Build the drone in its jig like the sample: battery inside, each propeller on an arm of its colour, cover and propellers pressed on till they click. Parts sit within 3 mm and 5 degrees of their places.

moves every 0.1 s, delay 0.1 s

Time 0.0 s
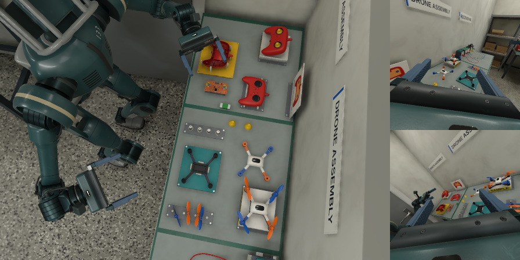C572 R451735293590506543538537415110e371797290 L510748384538507408408514463110e460796482

hold
B500499500
B500495501
B500490503
B499486505
B499482506
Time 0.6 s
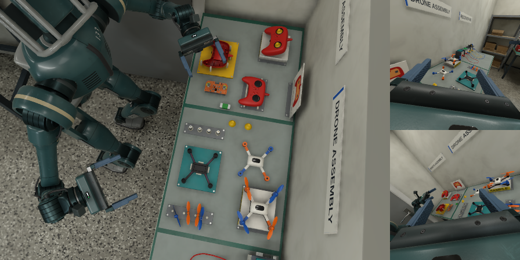C572 R451735292590506544538537416110e370797288 L509748383538506408408513463110e459796480

B499478507
B500474508
B500471509
B499468510
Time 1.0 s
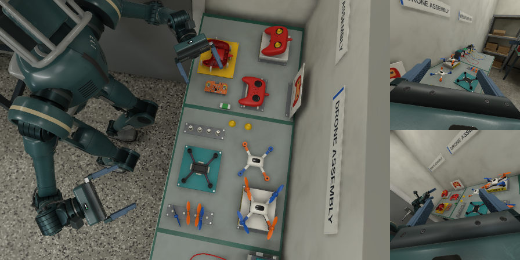C572 R450735284589506545540537416110e370797279 L506748376540506409409514461110e454796473

B499466511
B499465511
B499464511
B499463511
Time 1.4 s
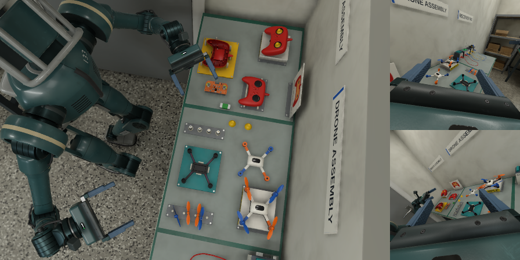C572 R449735272587506548543537418110e369797264 L502748366543507410410514458110e447796461

B499464511
B499465511
B499466511
B499468510
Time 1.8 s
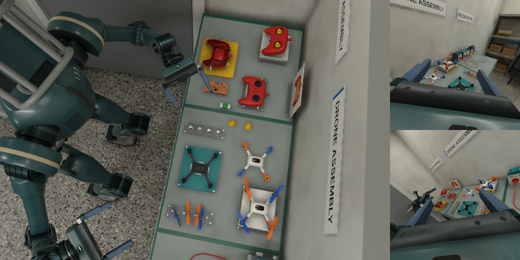C572 R448735259586506551546537419110e368797248 L498748355546507412412514455110e439796447

B499471509
B500474508
B500478507
B499481506
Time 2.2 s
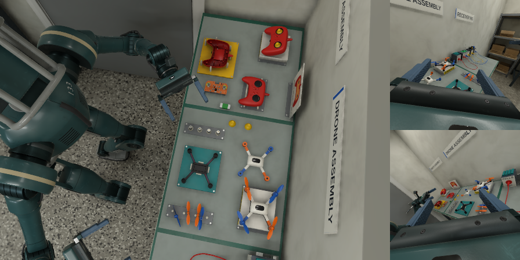C572 R447735248584506554548537421110e368797235 L495748345549507413413514452110e433796436

B499485505
B500490503
B500495502
hold
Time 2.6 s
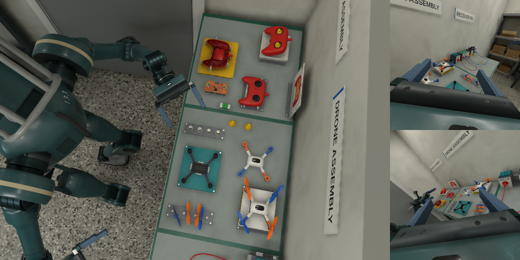C572 R447735242583506555549537421110e368797228 L493748340550507414414514451110e431796431

hold
hold
hold
hold
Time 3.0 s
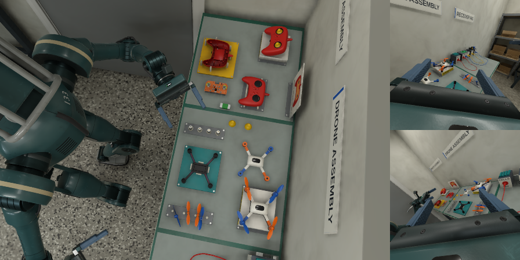C572 R447735243583506555549537421110e368797228 L493748341550507414414514451110e430796430

hold
L500501498501500501500
L500502495502501503500e506495501
L500504491503501504500e511490503
L501507489504501506500e514486505
L502509488506501508500e518481505
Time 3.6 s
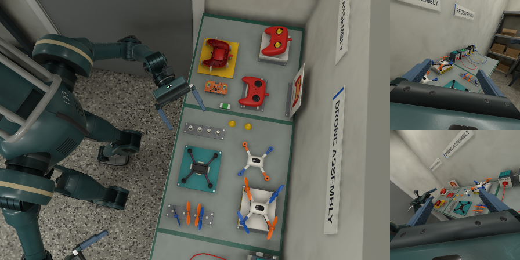C572 R447735242583506555549537421110e368797228 L493749338549511414413512452110e433793431

L504511488508500509500e520476506
L506514490509497510500e521473507
L510517496510494511500e520470508
L514518502511492512500e518466509
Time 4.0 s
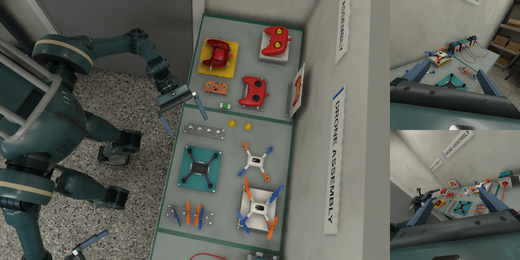C572 R447735242583506555549537421110e368797228 L495754333548527416412505452110e442783433

L518518508511489511500e516463510
L522518516511485510500e513462511
L525516525510482510500e509462513
L527512532508480508500e505463512
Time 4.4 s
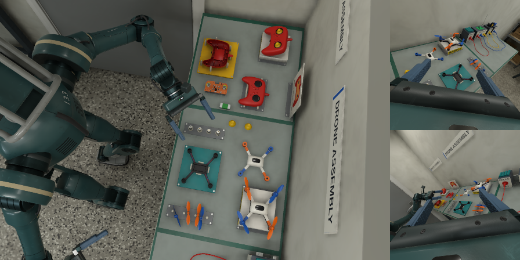C572 R447735242583506555549537421110e368797228 L503762336554548431422499438110e449768438

L528509538507478507500e502465512
L528506542506477505500e500469510
L526503543504477504500e497472511
L522500542502479502500e495475510
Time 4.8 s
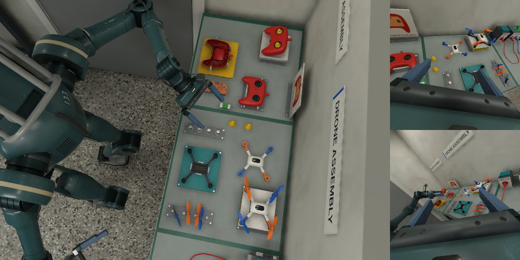C572 R447735242583506555549537421110e368797228 L515766353567561457447499415110e450752443

L518498540501481501500e494480509
L515497535501483501500e496483506
L511497528501487500500e496486505
L507497519500491500500e496493505
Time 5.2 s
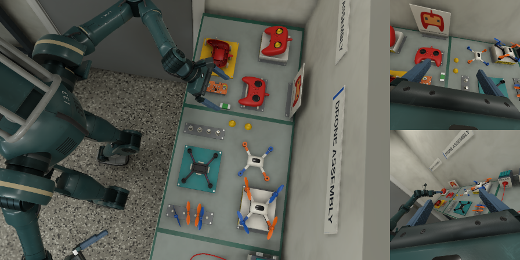C572 R447735243583506555549537421110e368797228 L523765371575563480474500403110e447743447

L504498510500495500500e498496503
L501501503
L500500500
hold
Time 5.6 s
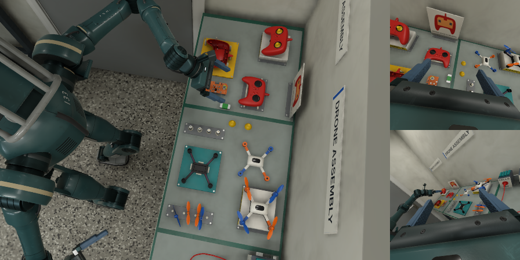C572 R447735242583506555549537421110e368797228 L525765376576563487483500402110e446741448

hold
L500509499500500501460
L499519500500500503460
L499530500501500505460
L498538500502500506460
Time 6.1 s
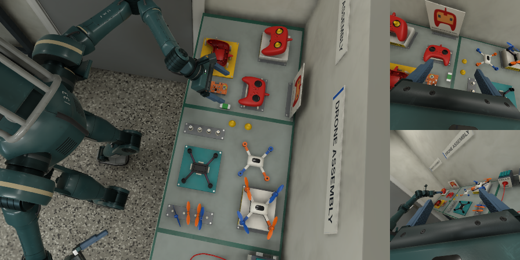C572 R447735242583506555549537421110e368797228 L525770376574565487483500402095e446742448

L498543500501500507460
L498544501501500507462
L498542501501500507500e503508496
L499536500501500506500
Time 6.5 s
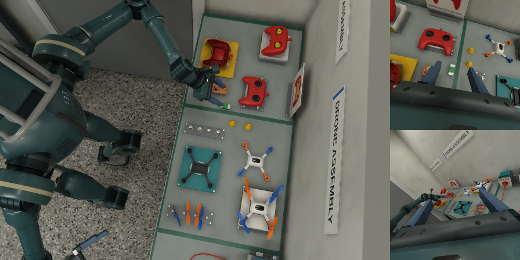C572 R447735242583506555549537421110e368797228 L524789376567573488483500402059e447747447

L499526500501500504500
L499518500501500503500
L499509500
hold
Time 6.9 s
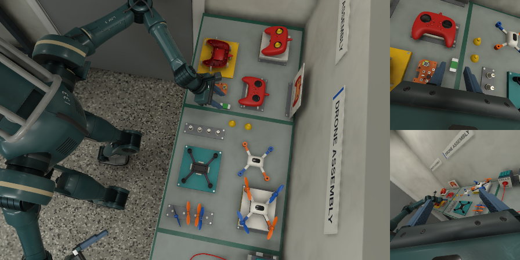C572 R447735242583506555549537421110e368797228 L524800376562577489483500401043e449750445

L500499500
hold
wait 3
L506505499500501501500
L512511498500502501500
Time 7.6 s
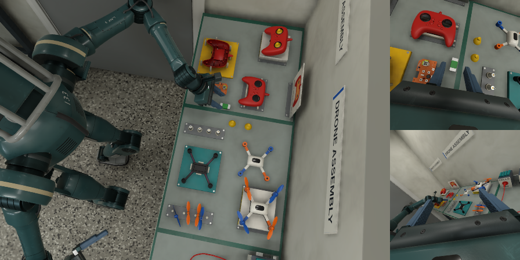C572 R447735242583506555549537421110e368797228 L524800376563577489483500402043e449750445

L514515497500502500500
L513516498500502500500
L508515499
L503513500
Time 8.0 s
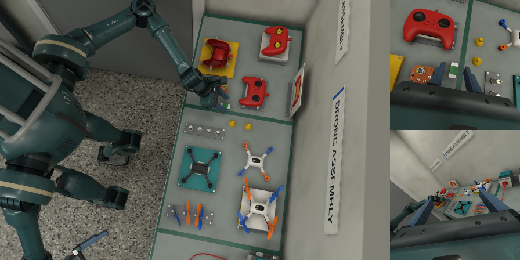C572 R447735242583506555549537421110e368797228 L530806375561578487480500402043e451753442

L500508499
hold
hold
hold
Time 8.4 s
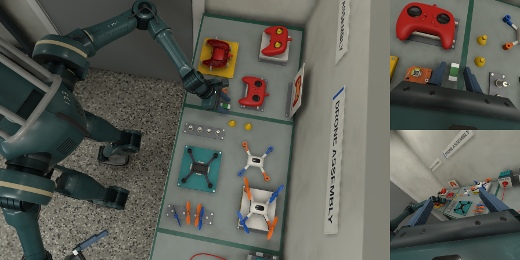C572 R447735242583506555549537421110e368797228 L530810375561578487479500402043e451754441

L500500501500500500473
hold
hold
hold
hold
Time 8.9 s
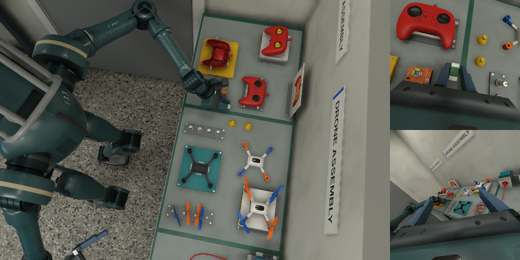C572 R447735242583506555549537421110e368797228 L530810375561578487479500402021e451754441

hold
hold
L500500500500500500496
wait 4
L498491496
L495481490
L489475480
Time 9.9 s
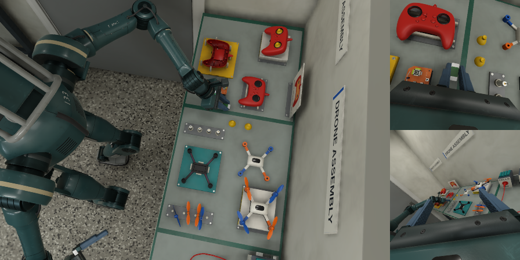C572 R447735243583506555549537421110e368797228 L530808375561578487479500402019e451754441

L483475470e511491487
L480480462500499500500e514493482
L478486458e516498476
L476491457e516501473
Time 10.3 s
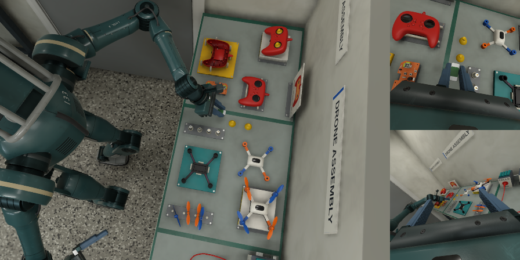C572 R447735242583506555549537421110e368797228 L523798362562578487480500402020e456751436

L476494457e516501469
L475498456500499500500
L476501456
L476503456
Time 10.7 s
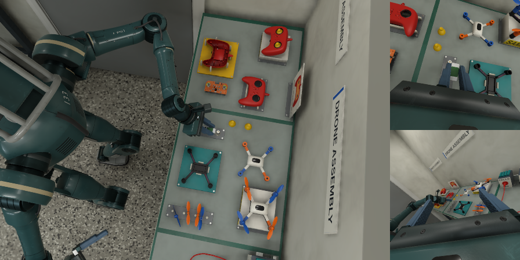C572 R447735242583506555549537421110e368797228 L513795343561578488481500402019e463751423

L476504456
L477505458
L479507463e505503462
L484507472
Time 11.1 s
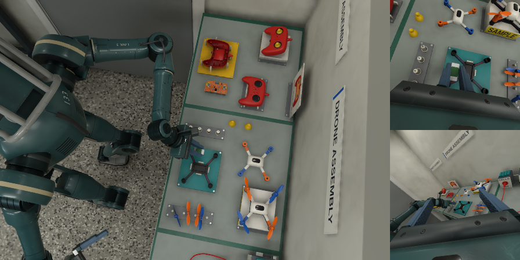C572 R447735242583506555549537421110e368797228 L502797323561578488481500402019e467755405

L490506482500499500500
L495503492
L498501498
hold
